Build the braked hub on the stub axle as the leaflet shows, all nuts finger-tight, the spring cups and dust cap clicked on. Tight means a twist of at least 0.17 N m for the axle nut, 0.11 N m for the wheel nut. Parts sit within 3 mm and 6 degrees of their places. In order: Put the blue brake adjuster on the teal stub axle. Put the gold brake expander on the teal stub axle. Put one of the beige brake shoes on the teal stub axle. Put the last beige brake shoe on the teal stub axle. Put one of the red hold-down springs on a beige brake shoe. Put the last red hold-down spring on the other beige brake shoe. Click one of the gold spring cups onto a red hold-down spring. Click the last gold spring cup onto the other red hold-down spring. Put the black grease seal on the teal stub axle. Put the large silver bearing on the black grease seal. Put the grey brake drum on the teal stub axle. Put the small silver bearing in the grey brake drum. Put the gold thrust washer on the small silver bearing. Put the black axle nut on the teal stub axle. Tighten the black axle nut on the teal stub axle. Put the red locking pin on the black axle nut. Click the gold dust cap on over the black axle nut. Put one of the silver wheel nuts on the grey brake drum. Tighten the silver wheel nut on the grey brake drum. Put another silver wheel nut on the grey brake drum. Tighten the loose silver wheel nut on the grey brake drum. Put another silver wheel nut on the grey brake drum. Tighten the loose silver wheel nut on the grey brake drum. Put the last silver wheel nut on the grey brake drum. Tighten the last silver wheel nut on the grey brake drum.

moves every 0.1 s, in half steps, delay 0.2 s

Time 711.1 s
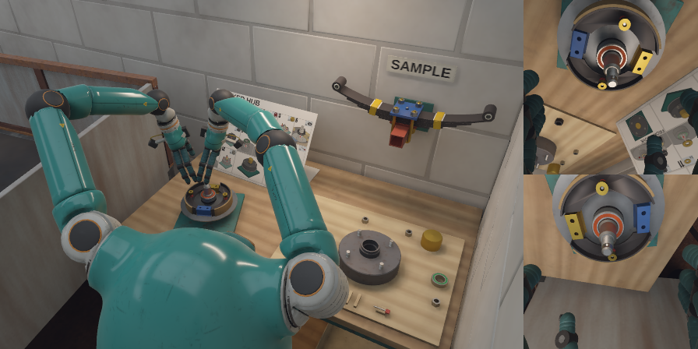C537 R458697523475596508477502403120t500430645i512567646m488568647e508637453 L445695524527596505491498600120t500569645i512432647m488432647e379615470

B484494449
B481493438
B480492432
B479492429
B479492430
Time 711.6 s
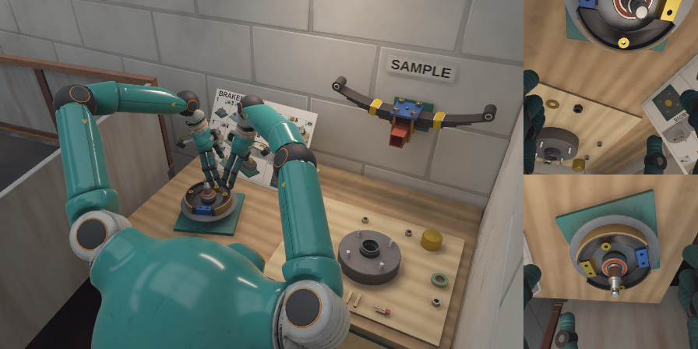C537 R483697514477596512460502408120t500430645i512567646m488568647e518636438 L469695517527596500508498600120t500569645i512432647m488432646e393615475

R495498503502504501500m500491502 B480493434
B482494441
B486495452
B490496466
B495498481
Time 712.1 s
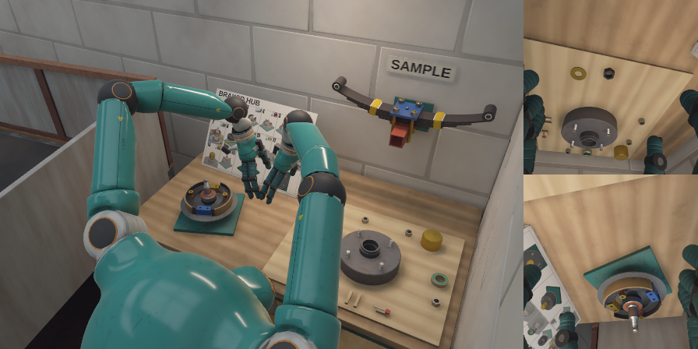C537 R513697495480596518439503421120t500430645i512567646m488568647e529636412 L501695501527596493532498595120t500569645i512432647m488432647e417615479

hold
R496498507
Lm500489497
hold
hold
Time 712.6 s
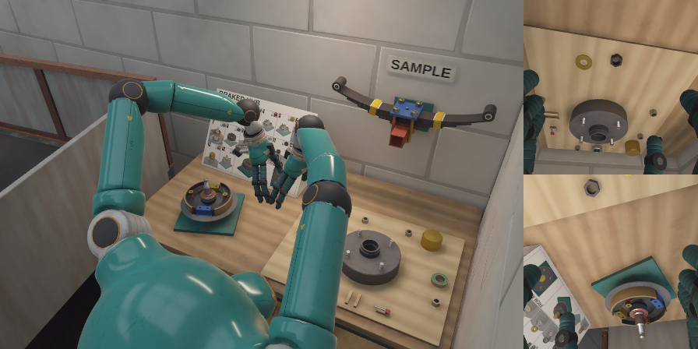C537 R518697491481596519436502424120t500430645i512567646m488568647e531636405 L506695498526596492537498593120t500569645i512432647m488432647e424615479

Lm500489496
hold
hold
R507502499t500493500i500508500m500499502 L502508496t500507499i500492499m500481493
R517504493t500485495i500516495m500510497 L504512497t500516494i500484494m500471486e499510506
R532504485501506503500t500485493i500516493m500514494 L499514502499500502500t500515494i500484493m500469483e497516510
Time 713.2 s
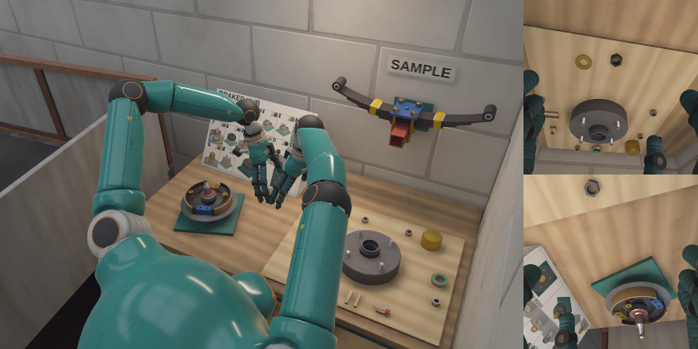C537 R518697491481596519436502424121t500430645i512568646m488568647e531636405 L506695498526596492537498593121t500570645i512432647m488432647e424615479

R545506478m500512494 L495514506500502500500t500510495e493516510
R551512470500504500500 L498514508500502500500m500502500e497516510
R552514469500504500500t500498499 L504518505500502500500m500511507e503518511
R554514470500504500500m500501499 L514518498500504500500m500512507e511518510
R554518470 L526520493m500507504e522516509
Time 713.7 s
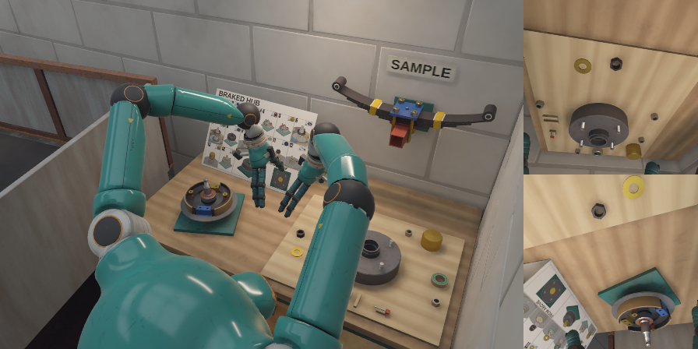C537 R528700485481596520433502426126t500414638i512585640m488585640e540632400 L506699499526596491538498593126t500586639i512415640m488405634e423618482

R549520471500504500500 L537520485500504500500
R543522473 L542522479
R542518475500504500500 L545516478501504498500
R544520476498504499500 L545518478
R542522475498504499500 L545520478500504500500
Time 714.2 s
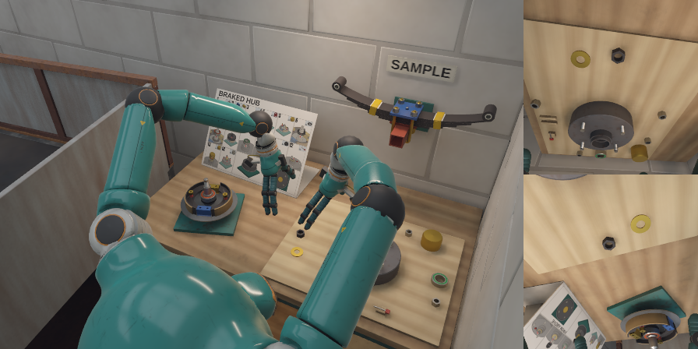C537 R542705477481596521431502428126t500413638i512586639m488585640e552629393 L515705495526596490541498591126t500586639i512415640m488414639e431622484

R542520477500504500500 L547520479500504500500
R543520477500504500500 L547520479500504500500
R542520475500504500500 L545520478500504500500
R542520475500504500500 L545518478500504500500
R542520475500504500500 L545518478501504498500
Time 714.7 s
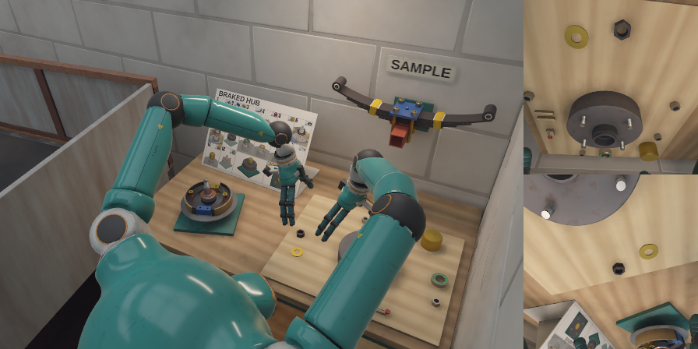C537 R553710471482596521428502431126t500413638i512586639m488585640e559630387 L528710489525596489544499590126t500586639i512415640m488414639e443625483

R542522475500504500500 L545520478501504498500
R542522477500504500500 L544520480500504500500
R543520477500504500500 L547520479500504500500
R544520476500504500500 L547520479
R542520475500504500500 L545518478500504500500
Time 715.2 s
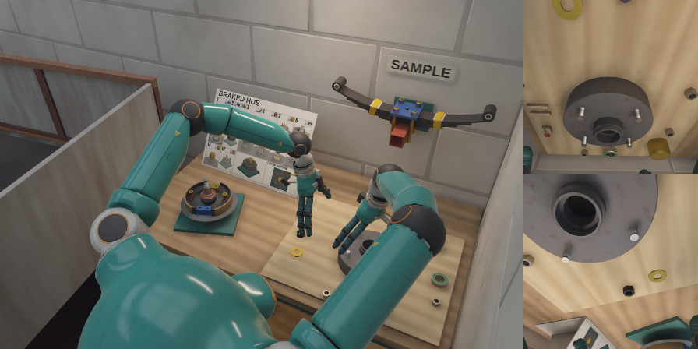C537 R565716464483596522425502434126t500413638i512586639m488585640e566632382 L540715483525596488548498588126t500586639i512415640m488414639e455629481

R542520477500504500500 L545518478500504500500
R542520477500504500500 L545518478501504498500
R542520477500504500500e512508486 L543520482501504498500
R536518478500504500500e510506489 L538518484
R529518483e512510490 L533516484500502500500
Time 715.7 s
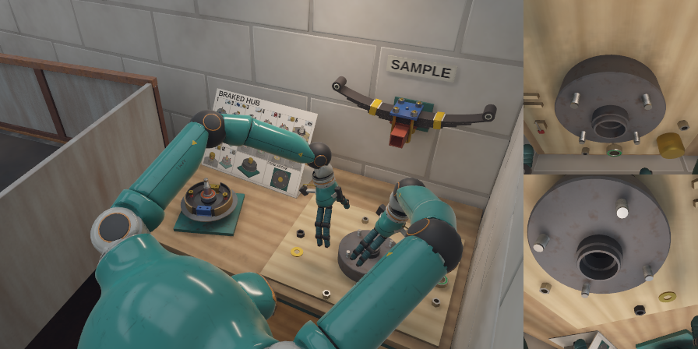C537 R577721457484596523423502436126t500413638i512586639m488585640e572636376 L552721477525596487551498586126t500586639i512415640m488414639e468636477

R523522487498502499500 L524522488
R517520493 L517522493
R508516497 L508516497
R502516496 L503516499
R498510499 L500510500
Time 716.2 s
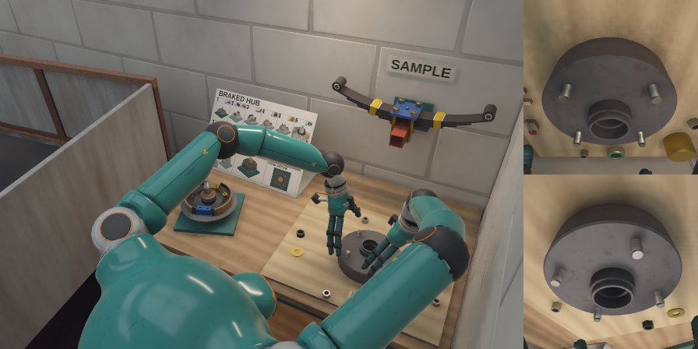C537 R583727454485596523422502438126t500413638i512586639m488585640e574638374 L559726474524596487552498585126t500586639i512415640m488414639e475642474

R500504500
hold
hold
R500516500 L504516497500502500500
R497534501 L507532495
R496546503 L510542494
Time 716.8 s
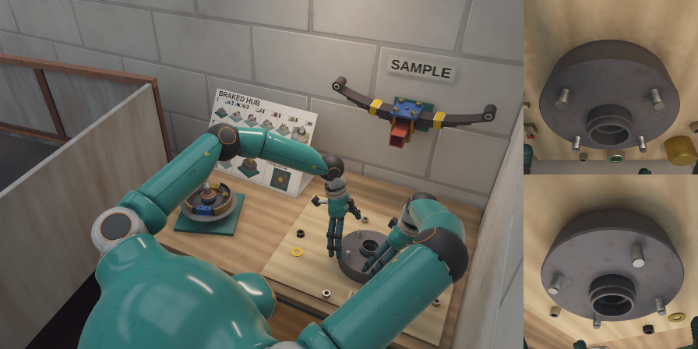C537 R583728453485596523422502438126t500413638i512586639m488585640e575640374 L559727474524596487552498585126t500586639i512415640m488414639e476643473

R496544503 L511540497
R494536503 L508534493
R494528503 L506526492
R496514503 L505514496
hold
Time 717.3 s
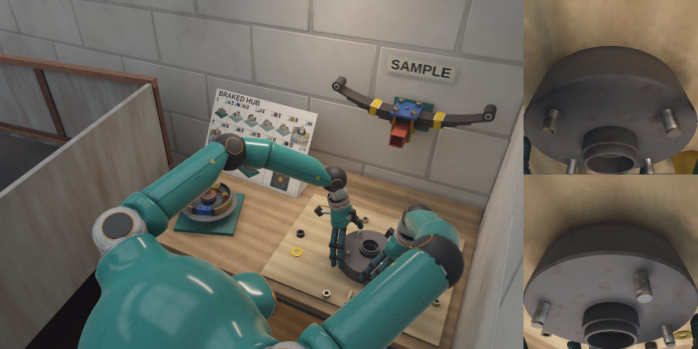C537 R582739454484596522422502438126t500413638i512586639m488585640e575646377 L562737472524596487553499585126t500586639i512415640m488414639e480650472

hold
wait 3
R499502502 L500502500
hold
R500502500
hold
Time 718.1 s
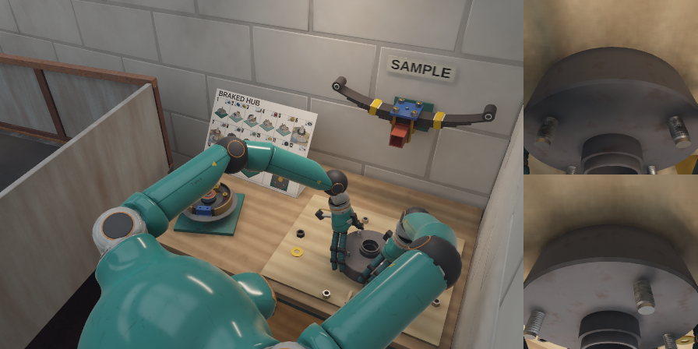C537 R582741454485596523422502438126t500413638i512586639m488585640e575647377 L562739471524596487553498585126t500586639i512415640m488414639e480651472

hold
R499500502t500504503i500496503m500497503 L503500499t500495503i500503502m500503502
R495500504t500512507i500488507m500489507 L505500496t500487507i500511507m500511507
R493500505t500512507m500488507 L505500494m500511507
R495500506t500508503i500488504m500486504 L505500494t500499500i500511505m500511505
R492500507t500504502i500498501m500492503 L507502490500500500500t500497501i500503501m500506502
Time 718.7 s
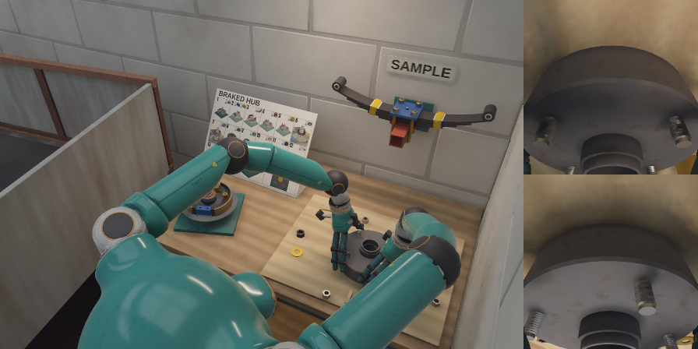C537 R581741455485596523422502438126t500417641i512582642m488582642e574648378 L563739471524596487553498585126t500583641i512418642m488417641e481652471

R489500508t500518506i500489503m500482506 L510502489t500482506i500512503m500517506
R488500510t500534509i500480505m500472508 L512500490t500465510i500521505m500525508
R485500512t500539509i500475505m500468509 L514500487t500461510i500525506m500531509
R482500513t500540509i500478505m500463510 L515500483t500461509i500523505m500535510
R479500514i500477504m500464510 L516502481t500461509i500524505
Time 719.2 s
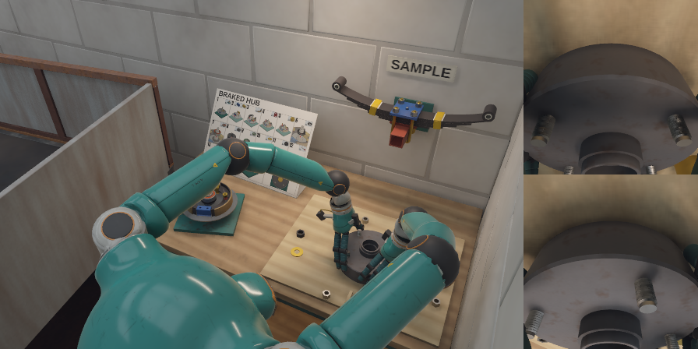C537 R581741455485596523421502438126t500421643i512567648m488580643e574648378 L563739471524596488552498585126t500580642i512432648m488419642e481652471

R478502516 L517502480
R478502516 Li500524504m500535510
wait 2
R476500517 L518500478
R476498517 L519498476e515498483
R475494518 L519494476
R475488518 L519488476
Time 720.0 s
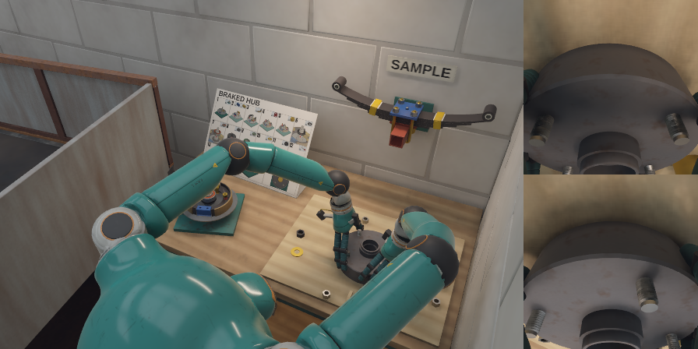C537 R582741455486596522421503438126t500422644i512566649m488580643e574648378 L563739472524596488552497585126t500578643i512432648m488418642e481652471

R475484518 L519484476
R475480518 L521480477
R475474518 L521474477
R475470518 L519468476
R475466518 L519466476
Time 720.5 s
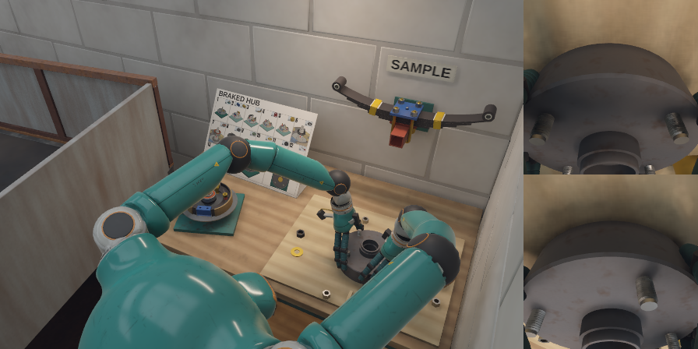C537 R582740455486597522421502438126t500422644i512565649m488580643e574647378 L563739472523597489552498585126t500579643i512433648m488419642e482650470

R475466518 L519468476
L519476476
R474482520
hold
hold
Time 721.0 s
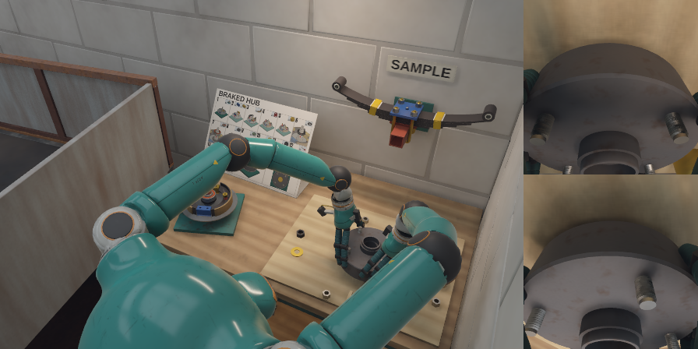C537 R582737454485597521421501439126t500422644i512565649m488579644e574645378 L563735471523597488552499585126t500579643i512433648m488419642e481648470

R470478523 L516476479
R466472525 L512470481
R463464528 L507464486
R460460529506500501500 L506462488
R457456532 L503456490
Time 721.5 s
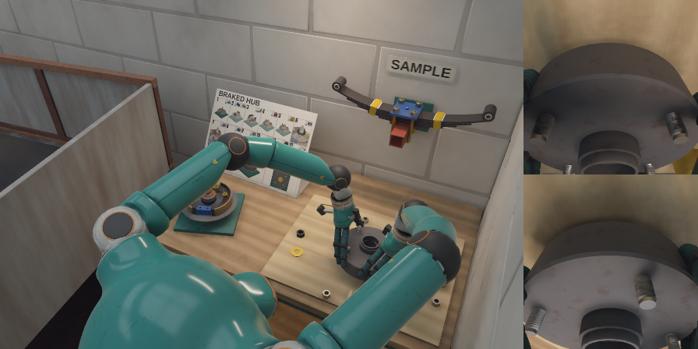C537 R581736455485597521421501439126t500422644i512565649m488579644e573644378 L563734472522597488552499585126t500579643i512433648m488419642e481648470

R455450535 L499450493498504495500
R449444537 L496444495
R447440538504500500500 L493440496
R446436539 L490438497500504496500
R446436539506500501500 L490436497
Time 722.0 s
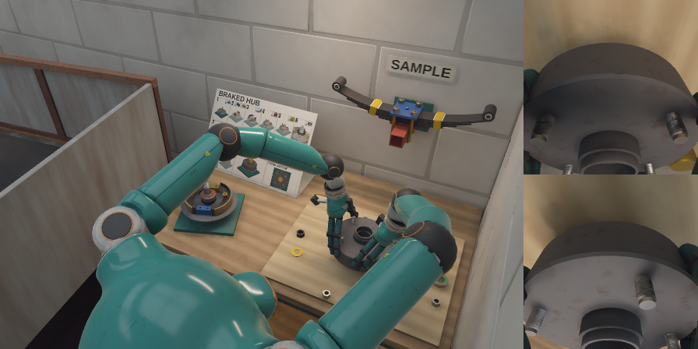C537 R576729458485597521420501439126t500422644i512564649m488579644e571640379 L558727476522597487553499585126t500579643i512433648m488419642e475642474

R447436538 L490436497
R447434538506500501500 L490436497
R447434538 L490436497498504495500
R447434538504500500500 L490436497
R447434538504502500500 L490436497500504496500
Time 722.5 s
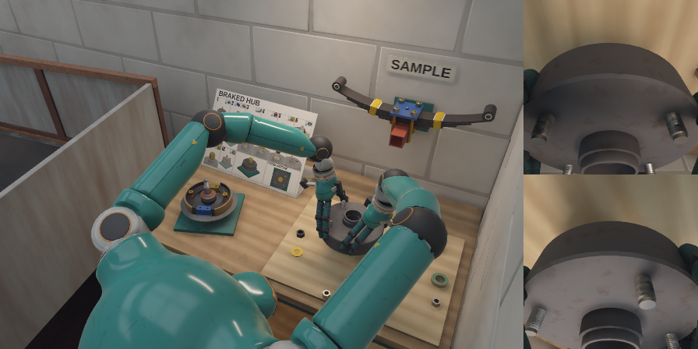C537 R568718464486597521420501441126t500423644i512564649m488579644e566633382 L550716481522597487554499584126t500579643i512433649m488419642e467634477

R447434538 L490434497
R448434536 L491436495500504496500
R449436537506500501500 L494438495
R450438535e464476517 L494440495500504496500
R452442531506502501500e465476516 L496446491
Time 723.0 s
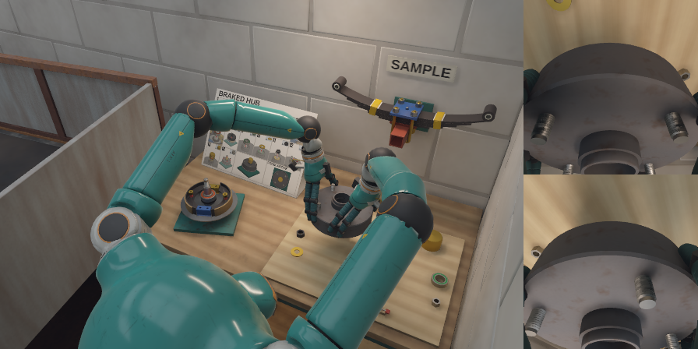C537 R560707469486597521419501442126t500423644i512564649m488579644e560628385 L542705487522597487555499583126t500579643i512433649m488419642e458629479

R456448529e470482514 L499450488
R461452527e474486511 L503454486500504496500
R465458524 L509460482
R468462522 L512464481
hold
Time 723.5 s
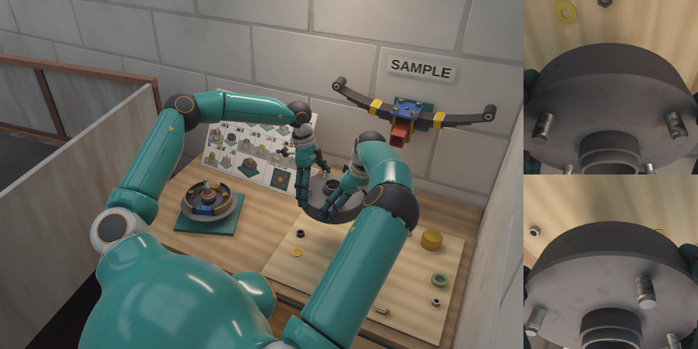C537 R555698473486597521418501442126t500423644i512564649m488579644e555625388 L537696491522597486556499583126t500579643i512433649m488419642e452625480

hold
L518478473
hold
hold
B500503505
B499509513
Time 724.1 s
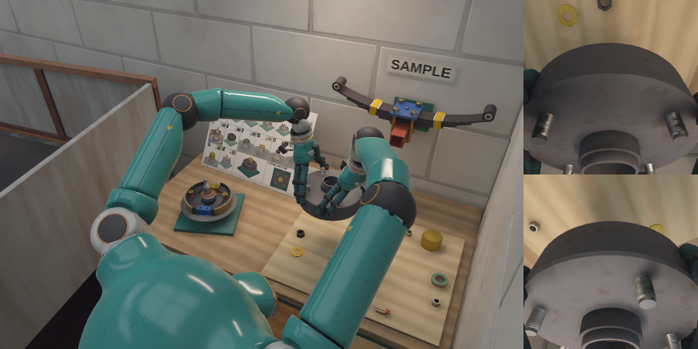C537 R554697474486597521418501443126t500423644i512564649m488579644e554625388 L536694492521597486556499583126t500579643i512433649m488419642e451625480

R473476517506500501500 B498515522
B497521530
R469474519 B496526538
B495530544
B495533547
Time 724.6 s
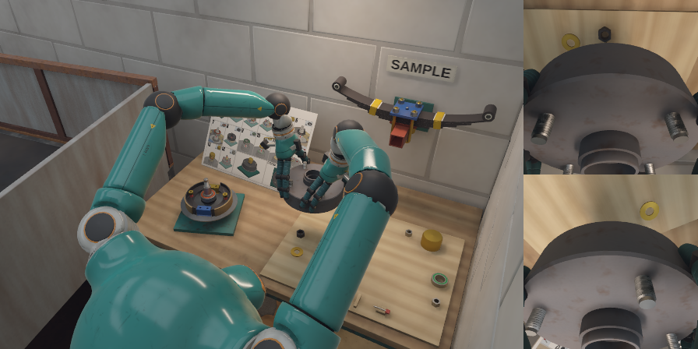C537 R540697485485597520423501437126t500423644i512564649m488579644e548625397 L521694501522597488550499587126t500579643i512433649m488419643e440625483

B494534549
B494535551
B494534549
B495532546
B496528542
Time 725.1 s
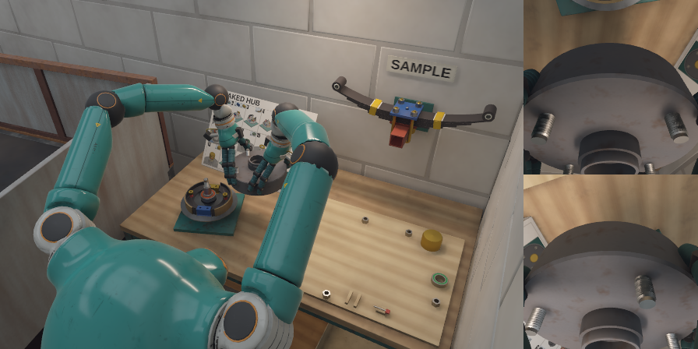C537 R501697507481597517436501424126t500423644i512564649m488579644e526625421 L479695520524597492533499594126t500579643i512433649m488419642e404625486

B496524536
B497520529
B498515521
B499508512
hold
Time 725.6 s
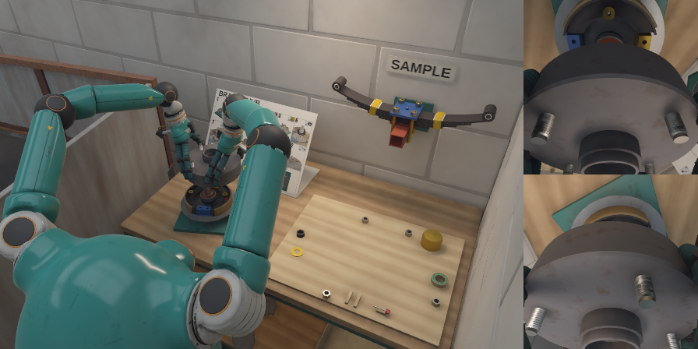C537 R469697518479597514447501415126t500423644i512564649m488579644e505625438 L446694528525597496520499598126t500579643i512433649m488419642e374625484

hold
hold
hold
hold
hold
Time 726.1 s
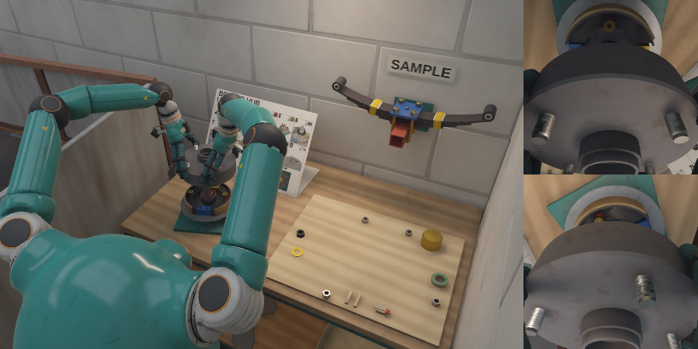C537 R467697519479597514448501415126t500423644i512564649m488579644e502625440 L444694528525597496519499598126t500579643i512433649m488419643e371625484

hold
hold
R468480505 L521480485
R464484506 L514486486
R463490505 L511492486
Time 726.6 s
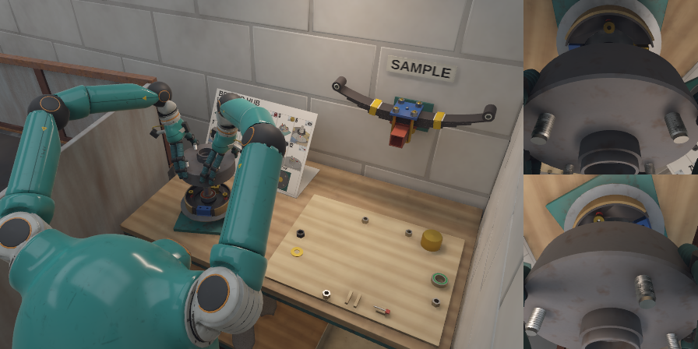C537 R467697519479597514448501415126t500423644i512564649m488579644e502625440 L443694528525597496519499598126t500579643i512433649m488419643e371625484

R463492505 L513494487
R465492505 L514494486
R465490505 L514492486
R465488505 L516490487
R468486505 L517488486
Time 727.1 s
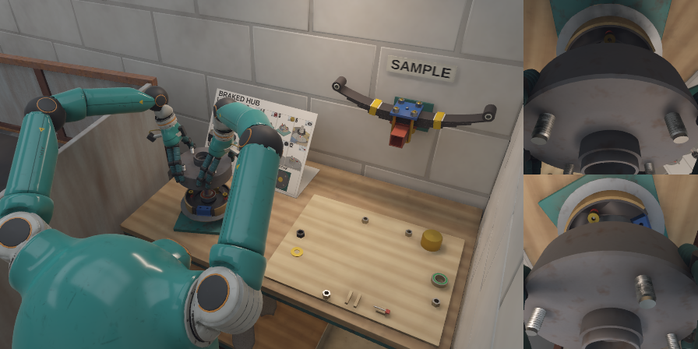C537 R463700519479597514448501415126t500423644i512564649m488579644e500626441 L440698528525597496519499598126t500579643i512433649m488419643e368626484

hold
R475478504
hold
R475476504
L526478487
R480480504506500501500 L528484487502504493500
R483484501507502499500 L531488485504504492500
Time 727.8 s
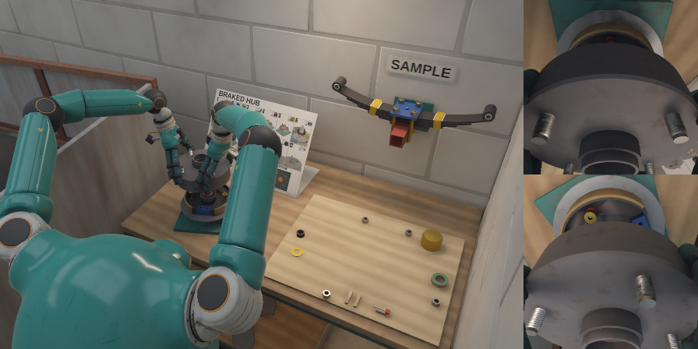C537 R462702519479597514448501415126t500423644i512564649m488579644e499627442 L439700528525597496518499598126t500579643i512433649m488419643e367627484

R483492501507502499500 L533494484505504491500
R484496503507500499500 L531500485504504492500
R480506504 L530508486502504493500
R478512505 L526514487
R477516506 L526516487
